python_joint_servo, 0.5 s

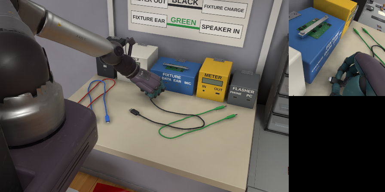R joints -43 87 -57 92 54 20 79, 603 -93 6, 37 0 -93, -1 -100 0, 2, tips 18 33 106, 19 58 108, 7 44 68, -10 41 61, -21 40 55. Torso joints 814. Base. Camera -256 -306 579, 80 23 -55, 28 -96 1
arm.servo_j([-0.747, 1.527, -0.996, 1.606, 0.938, 0.342, 1.382])
arm.gripper.move(0.002)
arm.move_thumb(0.018, 0.033, 0.106)
arm.move_index(0.019, 0.058, 0.108)
arm.move_middle(0.007, 0.044, 0.068)
arm.move_ring(-0.010, 0.041, 0.061)
arm.move_little(-0.021, 0.040, 0.055)
torso.move(0.814)
base.move(0.000, 0.000, 0.000)

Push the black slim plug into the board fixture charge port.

arm.servo_j([-0.736, 1.526, -0.965, 1.613, 0.949, 0.294, 1.357])
arm.gripper.move(0.009)
arm.move_thumb(0.018, 0.027, 0.107)
arm.move_index(0.018, 0.065, 0.108)
arm.move_middle(0.007, 0.044, 0.069)
arm.move_ring(-0.010, 0.041, 0.062)
arm.move_little(-0.022, 0.040, 0.056)
